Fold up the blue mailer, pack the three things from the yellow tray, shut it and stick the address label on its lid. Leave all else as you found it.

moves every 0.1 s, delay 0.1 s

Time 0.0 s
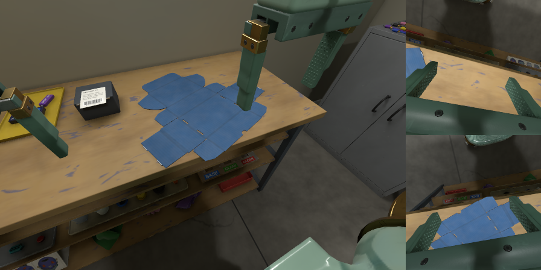C548 R528536301500600499411500455110e591510317 L437548278499600500410499456110e386499228 E474548

hold
R501496499 L501496499e503492497
R501489498e503486494 L501488498e507478490
R501481497501500500500e505477490 L501481498501500500500e510468487
R501479498e504476490 L501479498e510468489
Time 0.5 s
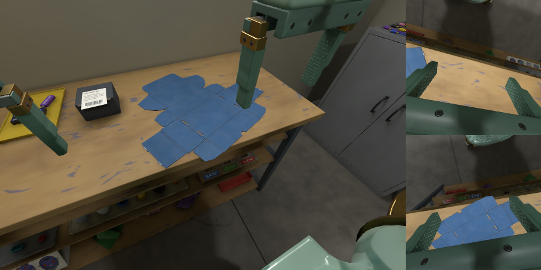C548 R527535302501600500411500455110e591510317 L437547279499600500410499456110e387498227 E474548

R500484500e503481493 L500484500e509474493
R499492502e502489496 L499492502e506484496
R499498502499500500500e501497499 L499498502e503494499
hold
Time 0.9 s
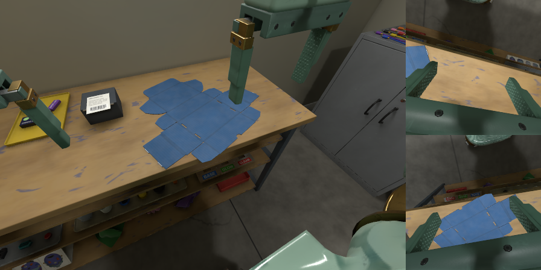C548 R525537305501600500411500455110e590508318 L435549283499600500410500456110e389493227 E474548

L500499500500500500500
R500499499
hold
L497505505501500500500
L491512515503500499492
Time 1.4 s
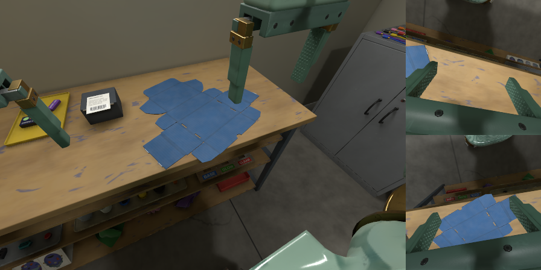C548 R525536305500600499411500455110e590508318 L435549283500600500410500456110e390493227 E474548

L485521528506499498500
L479529538509499498480
L476533543510500498500
L475534545510500498475
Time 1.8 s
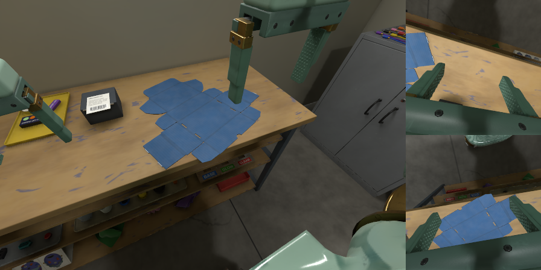C548 R525536305500600499411500455110e590508318 L429558294502600508411505455085e386501231 E474548

L478530539509499498500
L482524531507499499500
L489514519505500500500
L496505507503500500500
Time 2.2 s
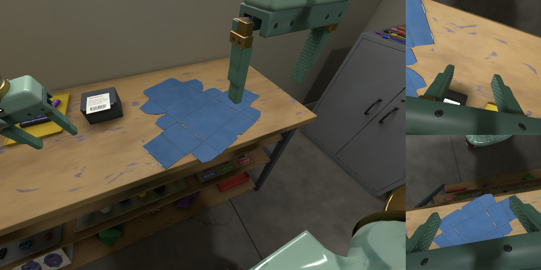C548 R525536305500600499411500455110e591508318 L419571311504598519411512456060e383514237 E474548

hold
hold
L501499500
hold
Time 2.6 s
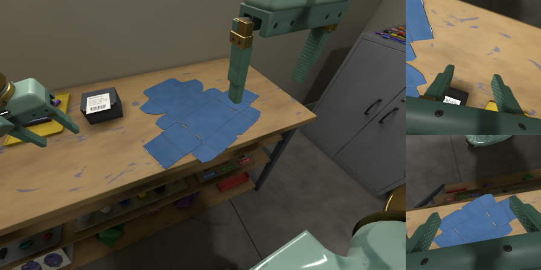C548 R525536305500600499411500455110e590508318 L418572313504598521411514456060e382515237 E474548

hold
hold
R498500499499501501500
R496501498497502502500e500501500
R493502496496503503500e500502501
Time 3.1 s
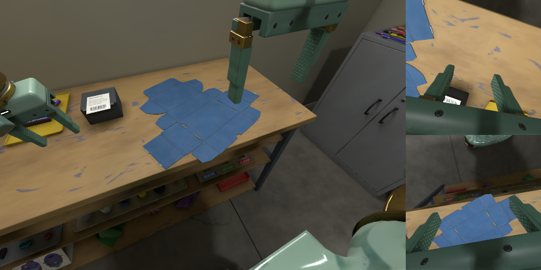C548 R525537305500600499410499456110e590509318 L418572313504598521411514456060e382515237 E474548

R491503495494505503500e500503502
R489503493492506504500e499503502
R486503492490508505500e499505503
R483503490488510506500e500506503
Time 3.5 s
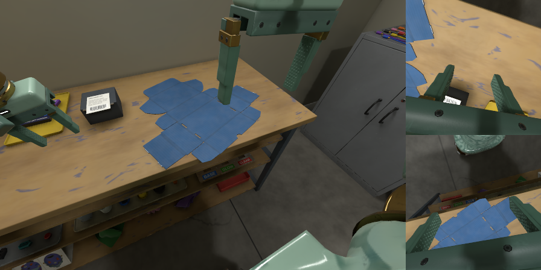C548 R521538303495599490408491462110e590509318 L418572313504598521411514456060e382515237 E474548

R480501488486511507500e500506503
R477499486483513507500e498507504
R474496484479516507500e497509505
R472493483475519507500e500510504
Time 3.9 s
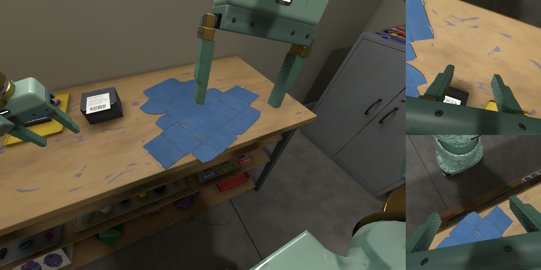C548 R512538298483594471404477482110e589512320 L418572313504598521411514456060e382515237 E474548

R469488484472522506500e500510504
R466482486468524505500e497511505
R463477490464526503500e498512505
R462472496459529501500e499513505
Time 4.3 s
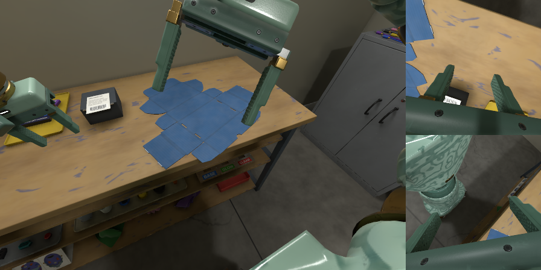C548 R499533292462574445408471525110e587516322 L418572313504598521411514456060e382515237 E474548

R461467505455530498500e499514505
R461464516450531496500e499513504
R461465529445532494500e499515504
R463468544441532492500e501515503
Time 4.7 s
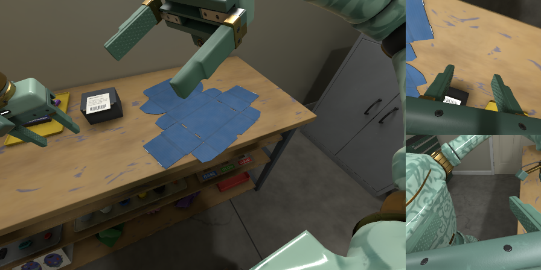C548 R482520294435533432430508571110e586521324 L418572313504598521411514456060e382515237 E474548

R465476559437531490500
R470487571435530490500
R475502581432530490500
R479515577435528490500
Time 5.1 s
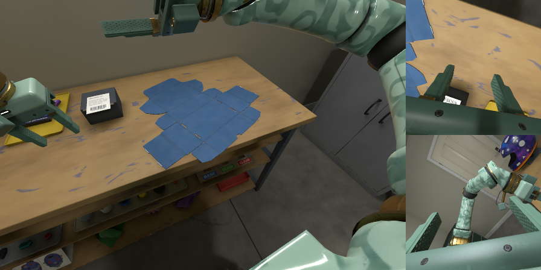C548 R466510318409492459469580552110e585527326 L418572313504598521411514456060e382515237 E474548

R479524556445524491500
R476529534455521491500
R478530524459520491500
R485533524459520490500e483506506
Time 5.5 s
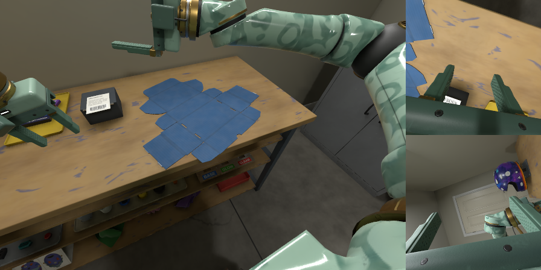C548 R456519343401490504489597479110e581531328 L418572313504598521411514456060e382515237 E474548

R492537522459520489500e484505505
R497541515461520487500e485502504
R502544506463520486500e484502504
R506546498465519485500e484503504
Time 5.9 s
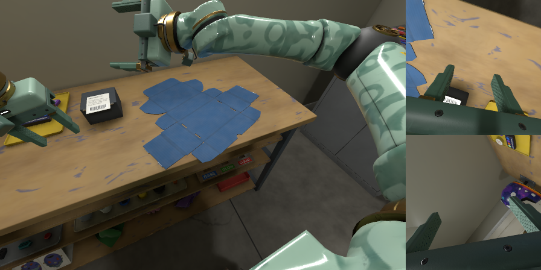C548 R452536352407518531490570429110e574533330 L418572313504598521411514456060e382515237 E474548

R510547492468517483500e485502503
R514544487472516482500e485500502
R518540483475516482500e486501502
R522534485475518483500e488502502 L500500499
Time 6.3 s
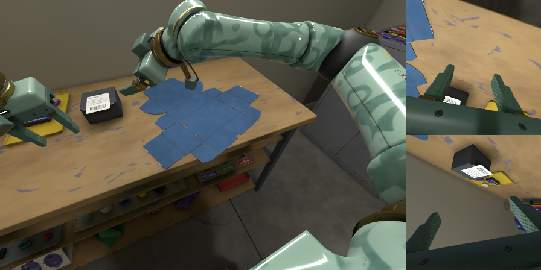C548 R456556350425556536480532407110e568534331 L418572313504598521411514456060e382515237 E474548

R526527492474522486500e492501501
R529519500475525489500e497501500
R529513503478526491500e499502500
R527509503481525493500e500502500
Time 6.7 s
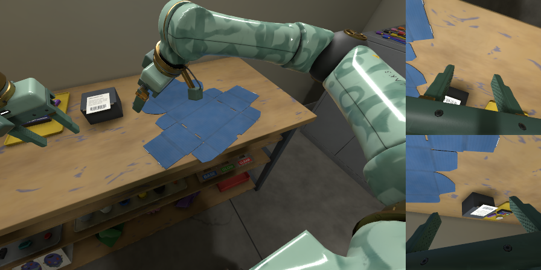C548 R467568346450582528454503411110e565536332 L418572313504598521411514456060e382515237 E474548

R524506502483522493500e502501500
R522504500485520494500e501501500
R519503499488518494500e501502500
R517502499490515495500e501501500
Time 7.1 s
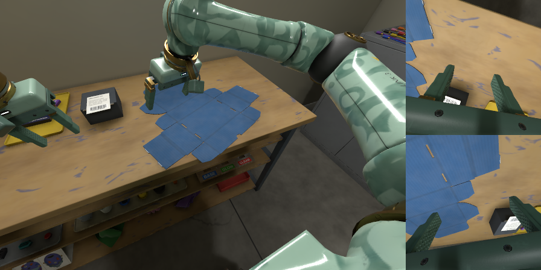C548 R477572347467593519427488433110e565536332 L418573313504598521411514456060e382515237 E474548

R514501499492512495500e501501500
R511500499493510496500e500501500
R509500499495508497500e500501500
R507500499497505498500
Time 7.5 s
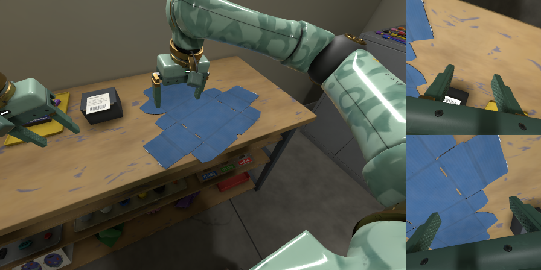C548 R484572346477597512414486451110e565537332 L418572313504598521411514456060e382515237 E474548

R504500499498503498500
hold
hold
hold
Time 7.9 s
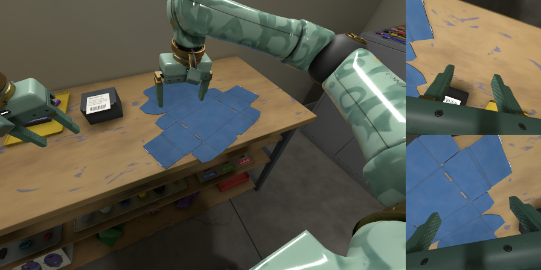C548 R485573346480598510411486456110e565536332 L418572313504598521411514456060e382515237 E474548

hold
B500495502
B501487506
B502478510
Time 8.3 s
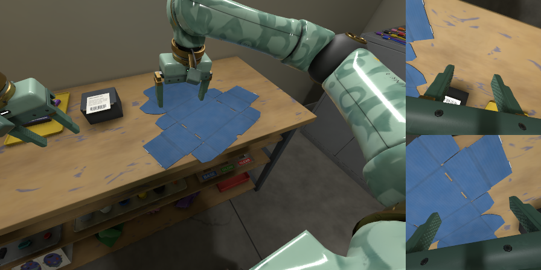C548 R486572346481598510411487456110e565536332 L418573313505598521411514456060e382515237 E474548

B503469513
B504462516
B504455519
R501499500 B505449521
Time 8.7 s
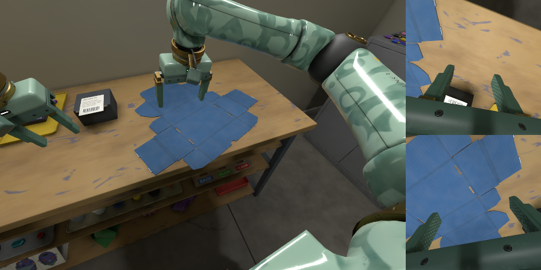C548 R485573346480598510411487456110e564536330 L418572313504598521411514456060e381515237 E474548

B506443524
B506439526
B506436528
B507433529
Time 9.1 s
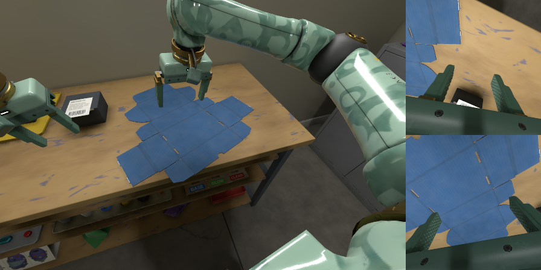C548 R485572346480598510411487456110e563536330 L418572313504598521411514456060e380515237 E474548

B508432529
B507432529
B507433528
B507435527
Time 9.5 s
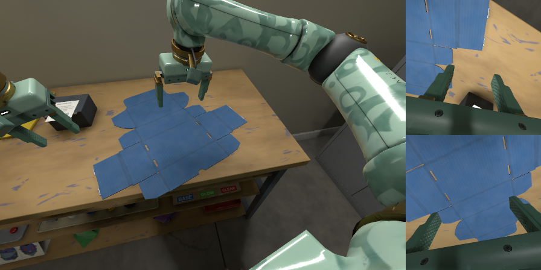C548 R485573346480598510411486456110e563536329 L418572313504598521411514456060e379515236 E474548

B506439526
B506444524
B505449522
B504455519
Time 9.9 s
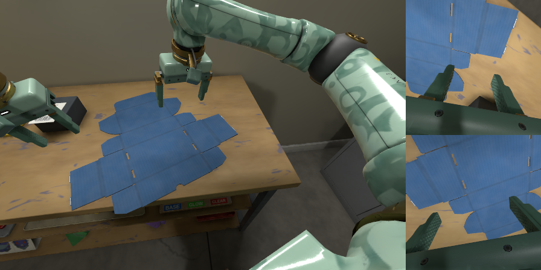C548 R485572346480598510411486456110e564536330 L418572313504598521411514456060e380515237 E474548

B503462516
B503470513
B502479509
B501487505
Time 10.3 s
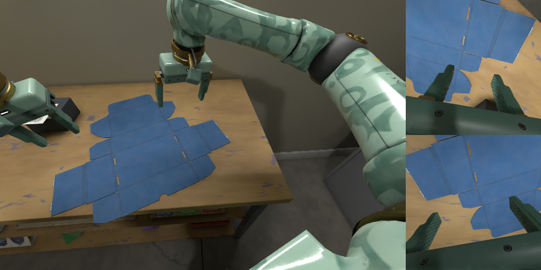C548 R485572346480598510411486456110e564536331 L418572313504598521411513456060e381515237 E474548

hold
hold
hold
hold
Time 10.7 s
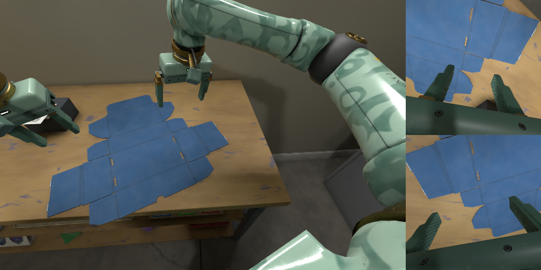C548 R485572346480598510411486456110e565536332 L418572313504598521411514456060e382515237 E474548

hold
E503499
E522493
E551484
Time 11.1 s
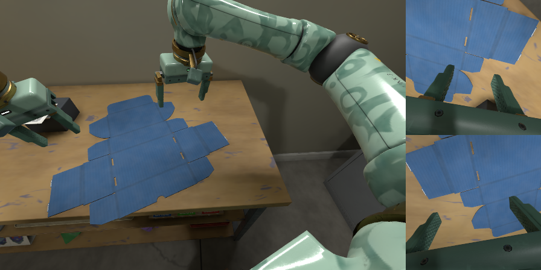C548 R486572346480598510411486457110e566536331 L419572313505598521411514457060e382515238 E474548

E579476
E591472
E580475
E552484
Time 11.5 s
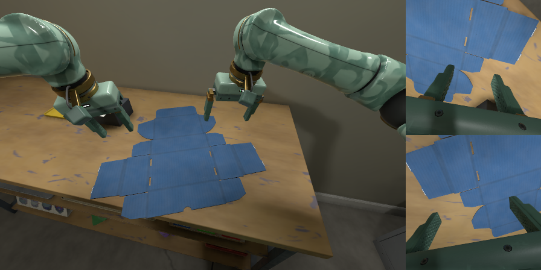C542 R523574344484598515402486487110e594538305 L449574333511598519402514487060e390517273 E492542

hold
hold
hold
hold
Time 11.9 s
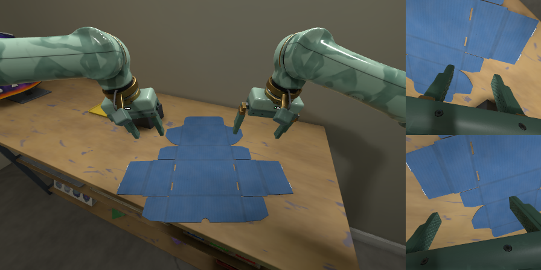C540 R538575339487598517401486500110e603539291 L463575339513598517401514500060e397518287 E500540

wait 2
R500504511502500500500 L501504512502500500500
R500509525505501500494 L501510525505499500500
R499515538507501499500 L502516539507499501500
R499518546509501499489 L503518548509499501500
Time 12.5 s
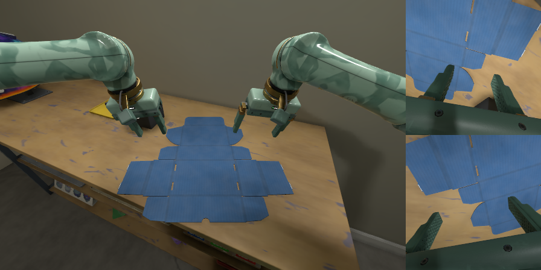C540 R538577345487597521401486500104e601541293 L463577344513597520401514500060e399520289 E500540

R500520550510501499500 L503519552510499501500
R501520551510501499488 L503519553510499501500
R500519552510501499500 L503519553511499501500
R500519551510501499489 L502520552511498501500
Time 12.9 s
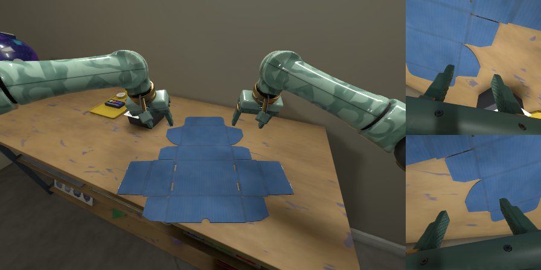C540 R537586366488594533401488500081e592549297 L464586366511594532401512500060e408529296 E500540

R499522547510501499500 L502523549510498501500
R500525541510501499490 L502526543509499500500
R500527525 L501527526507500500500e520519507
R500525509 L500525510
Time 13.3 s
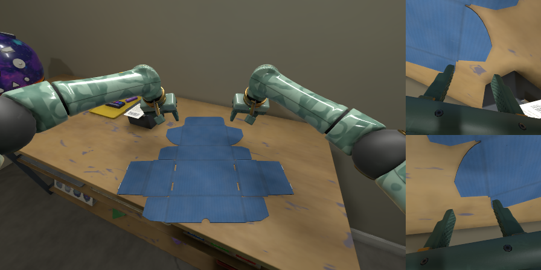C540 R537596386490589544401489500060e579554300 L465597387509589544401511500060e422539302 E500540

R500515501502500500500 L500514502
hold
hold
hold
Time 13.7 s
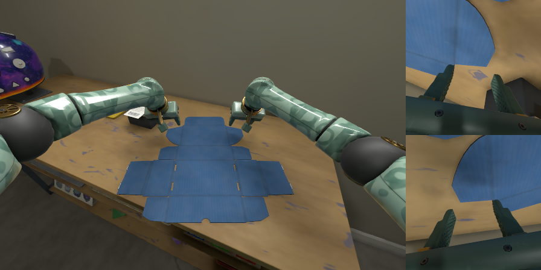C540 R537603389490588547401489499060e577558300 L465604389509588547401511500060e424543302 E500540

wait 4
R500498499
L500499499
hold
hold
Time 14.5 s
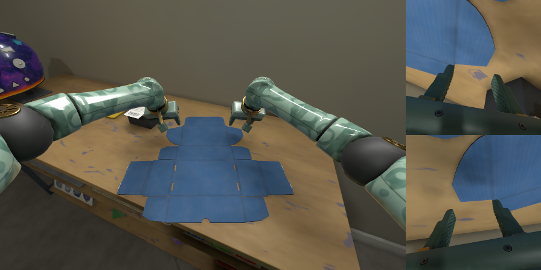C540 R537603389490588547401489500060e578558300 L465604389509588547401511500060e424543302 E500540

R500512501 L499512500
R500523501 L499524501
R499523501 L501525501
R498516500 L503516500
